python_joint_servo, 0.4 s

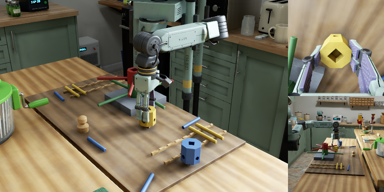R joints -70 109 86 99 71 91 -114, 705 160 70, 0 0 -100, 99 -10 0, 55. Torso joints 602. Base. Camera 1665 547 621, -84 -35 -43, -38 92 -1
arm.servo_j([-1.222, 1.900, 1.504, 1.722, 1.234, 1.585, -1.983])
arm.gripper.move(0.055)
torso.move(0.602)
base.move(0.000, 0.000, 0.000)

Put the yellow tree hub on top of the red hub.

arm.servo_j([-1.235, 1.963, 1.426, 1.704, 1.160, 1.652, -1.955])
arm.gripper.move(0.047)
